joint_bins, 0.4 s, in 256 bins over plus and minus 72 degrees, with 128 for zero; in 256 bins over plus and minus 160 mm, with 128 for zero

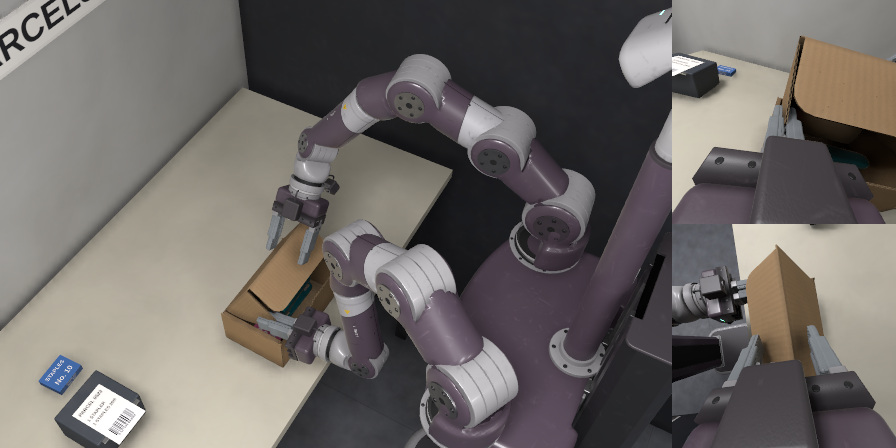R joints -6 48 7 90 -127 -45 55, 512 -17 205, 0 57 -82, 100 -1 -1, 64. L joints -25 60 47 91 28 -98 10, 493 103 126, 99 6 -13, 6 -100 4, 6. Torso joints 780. Base. Camera -23 728 1395, 32 -55 -77, -87 -49 0

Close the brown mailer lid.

128 135 127 121 126 127 130 133 128 128 128 128 128 128 128 0 128 128 128 128
